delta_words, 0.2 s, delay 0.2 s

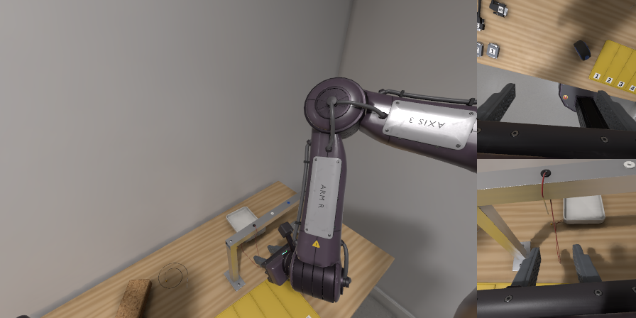R 53 567 363, -46 64 61, 80 0 60, 43. L -218 327 29, 0 100 0, 68 0 73, 110. Base. Camera 671, -2 55 84, 100 4 0

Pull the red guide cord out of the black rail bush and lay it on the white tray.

R left 22 down 10 away 32 tipaway 0 close 19 L away 1 tipaway 0 B500500500
